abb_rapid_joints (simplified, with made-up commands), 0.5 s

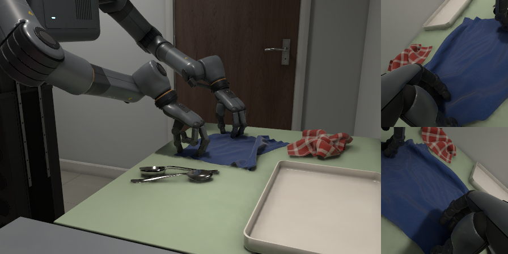R joints 44 31 -89 105 8 -76 97, 457 36 18, -2 0 -100, 100 5 -2, 38, tips 17 20 124, 26 74 125, 6 74 125, -13 40 67. L joints 7 57 -39 110 35 -42 22, 511 242 18, -1 0 -100, -90 43 1, 32, tips 17 -22 124, 26 -71 125, 6 -71 124, -13 -40 67. Torso joints 726. Base. Camera 804 -838 333, -35 90 -26, 93 37 0
T_ROB_R: MoveAbsJ [44.3,30.7,-88.6,104.7,7.6,-75.8,97.1], v10, fine, tool0;
T_ROB_R: g_MoveTo 37.7;
T_ROB_R: Set_thumb [17.0,20.1,123.7];
T_ROB_R: Set_index [26.0,74.3,125.1];
T_ROB_R: Set_middle [5.6,74.2,124.8];
T_ROB_R: Set_ring [-13.1,40.2,66.5];
T_ROB_L: MoveAbsJ [6.5,56.9,-38.9,109.6,34.9,-41.6,21.7], v10, fine, tool0;
T_ROB_L: g_MoveTo 32.0;
T_ROB_L: Set_thumb [16.7,-22.4,123.7];
T_ROB_L: Set_index [25.7,-70.8,124.9];
T_ROB_L: Set_middle [5.6,-70.9,124.5];
T_ROB_L: Set_ring [-13.1,-40.5,66.6];
Set_torso [725.5];
Set_base [0.0,0.0,0.0];

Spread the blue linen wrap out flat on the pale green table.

T_ROB_R: MoveAbsJ [44.2,30.4,-88.8,103.9,7.4,-75.2,97.1], v10, fine, tool0;
T_ROB_R: g_MoveTo 38.2;
T_ROB_R: Set_thumb [17.1,19.7,123.8];
T_ROB_R: Set_index [25.9,73.8,124.7];
T_ROB_R: Set_middle [5.6,73.8,124.5];
T_ROB_R: Set_ring [-13.1,40.3,67.0];
T_ROB_L: MoveAbsJ [6.7,56.2,-39.3,108.6,34.6,-41.2,21.5], v10, fine, tool0;
T_ROB_L: g_MoveTo 32.1;
T_ROB_L: Set_thumb [16.5,-22.3,124.1];
T_ROB_L: Set_index [25.6,-71.0,124.9];
T_ROB_L: Set_middle [5.6,-71.1,124.5];
T_ROB_L: Set_ring [-13.1,-40.4,65.9];
Set_base [0.2,0.0,0.0];
